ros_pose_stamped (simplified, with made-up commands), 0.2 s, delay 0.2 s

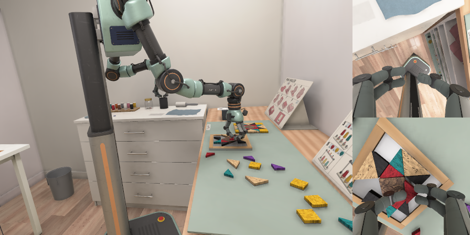R 494 -223 40, 0 0 -100, 23 -97 0, 13, tips 0 -17 130, 12 13 131, -12 14 131. L 288 316 211, 1 0 -100, 58 -81 1, 22, tips 0 20 130, 12 -19 131, -12 -19 130. Base. Camera -45 -1009 390, 29 93 -24, 94 -32 -8
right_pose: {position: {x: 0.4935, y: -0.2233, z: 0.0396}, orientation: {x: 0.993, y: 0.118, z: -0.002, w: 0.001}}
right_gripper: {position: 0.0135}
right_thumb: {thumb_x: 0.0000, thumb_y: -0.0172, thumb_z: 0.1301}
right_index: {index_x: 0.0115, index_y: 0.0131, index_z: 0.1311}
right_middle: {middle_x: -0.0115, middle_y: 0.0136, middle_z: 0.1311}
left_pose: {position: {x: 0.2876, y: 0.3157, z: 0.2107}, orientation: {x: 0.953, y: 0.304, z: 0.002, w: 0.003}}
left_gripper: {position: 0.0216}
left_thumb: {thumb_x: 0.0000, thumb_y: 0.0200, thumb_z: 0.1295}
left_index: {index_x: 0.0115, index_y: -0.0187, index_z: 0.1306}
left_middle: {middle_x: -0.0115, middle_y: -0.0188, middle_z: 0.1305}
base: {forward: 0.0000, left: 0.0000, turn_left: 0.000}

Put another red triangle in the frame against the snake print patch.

right_pose: {position: {x: 0.4927, y: -0.2255, z: 0.0373}, orientation: {x: 0.992, y: 0.125, z: 0.001, w: 0.002}}
right_gripper: {position: 0.0000}
right_thumb: {thumb_x: 0.0000, thumb_y: -0.0120, thumb_z: 0.1271}
right_index: {index_x: 0.0115, index_y: 0.0087, index_z: 0.1289}
right_middle: {middle_x: -0.0115, middle_y: 0.0087, middle_z: 0.1289}
left_pose: {position: {x: 0.2877, y: 0.3157, z: 0.2107}, orientation: {x: 0.953, y: 0.304, z: 0.002, w: 0.003}}
left_gripper: {position: 0.0219}
left_index: {index_x: 0.0115, index_y: -0.0185, index_z: 0.1306}
left_middle: {middle_x: -0.0115, middle_y: -0.0185, middle_z: 0.1304}
